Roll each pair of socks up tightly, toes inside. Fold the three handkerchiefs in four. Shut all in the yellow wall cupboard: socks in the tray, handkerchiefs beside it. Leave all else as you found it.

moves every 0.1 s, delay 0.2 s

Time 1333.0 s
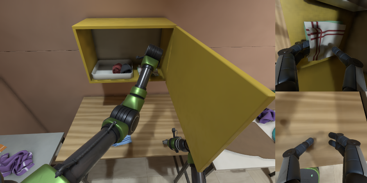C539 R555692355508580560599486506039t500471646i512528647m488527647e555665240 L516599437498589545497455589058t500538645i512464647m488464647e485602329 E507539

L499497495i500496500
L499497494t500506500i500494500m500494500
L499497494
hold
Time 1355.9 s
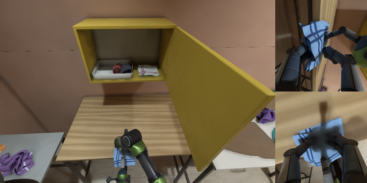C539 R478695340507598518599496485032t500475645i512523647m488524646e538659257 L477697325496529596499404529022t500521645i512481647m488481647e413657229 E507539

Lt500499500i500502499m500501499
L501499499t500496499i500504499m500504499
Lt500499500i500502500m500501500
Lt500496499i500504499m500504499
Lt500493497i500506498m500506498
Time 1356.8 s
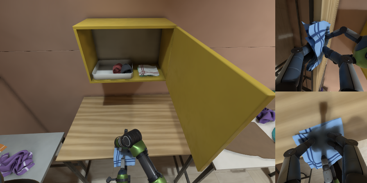C539 R478695340507598518599496485032t500475645i512523647m488524646e538659257 L477697325496531595499405531000t500509643i512492645m488492645e413656229 E507539

hold
hold
Li500505498
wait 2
R501494499
R502486499
R505483500501499500500
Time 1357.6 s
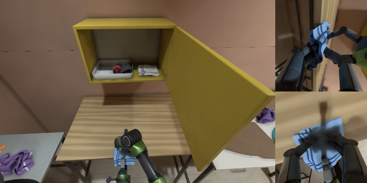C539 R478695340507598518599496485032t500475645i512523647m488524646e538659257 L477697325496531595499405531000t500509643i512493645m488493645e413656229 E507539

R508484501503498499500t500497501i500504500m500504501
R514488503504497498500m500505500
R519490505505496498500t500497500m500504500
R526492506506496498500
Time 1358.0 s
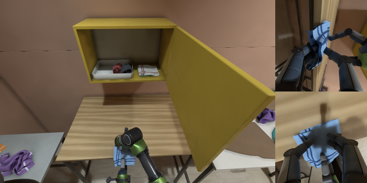C539 R479691340507598519599495486033t500474645i512524647m488524646e538659257 L477697324496531595499405531000t500509643i512493645m488493645e413656229 E507539

R530493507506495498500
R533494508506495497500
R534495508506495497500
R534497507507496497500
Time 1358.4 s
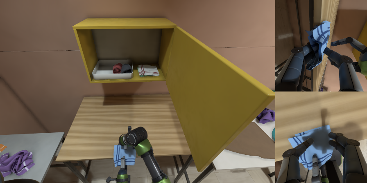C539 R486688342508596525599494490039t500471645i512527647m488528646e541660255 L477697325496531595499405531000t500509643i512493645m488493645e413656229 E507539

R533499506507496498500
R533501506507496498500
R533502506507496498500 L500498499
R533503505508496498500 L500492501499500500500
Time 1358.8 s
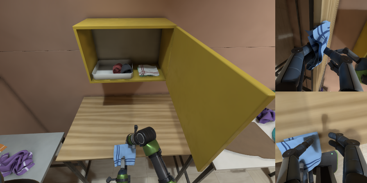C539 R497687345510594533600492495039t500471645i512527647m488528646e545661252 L477697324496531595499405531000t500509643i512493645m488493645e413656229 E507539

R534503505508497498500 L500484504498500500500
R534503504508497499500 L501478507498500500500
R534502504507497499500 L501475509498500500500
R534503503507496498500 L501474510498500500500
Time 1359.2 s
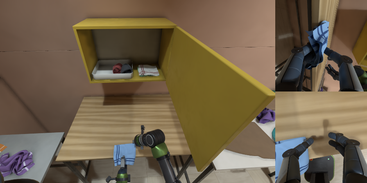C539 R508688347510591541599490499039t500471645i512527647m488528646e549663247 L477695325496532595499405532000t500509643i512493645m488493645e412656228 E507539

R534502503507496498500 L501473511498500500500
R534502501507497499500 L502472511498500500500
R534501501506498499500 L503471512
R534501500505498499500 L505470513499500500500
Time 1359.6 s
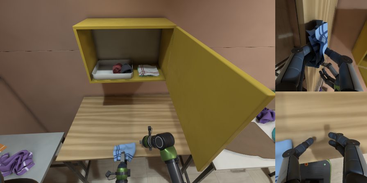C539 R519689349509587548599488502039t500471645i512527647m488528646e552663242 L477687329496535594499406535000t500509643i512493645m488493645e412655225 E507539

R533501501505498499500 L506470515499500500500
R532502500505498499500 L507470516
R532501500505498499500 L507470516499500500500
R531500499 L508471517499500500500
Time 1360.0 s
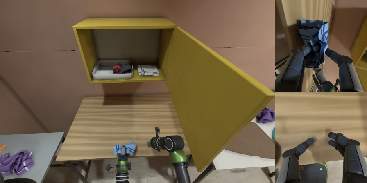C539 R530689350508584554599488504039t500471645i512527647m488528646e553664238 L478678333496537593499407537000t500509643i512493645m488493645e414656223 E507539

R531500499503499499500 L509472518498500500500
R529501499 L511472520
R528501499 L513472521
R527501499502500500500 L515473521499500500500
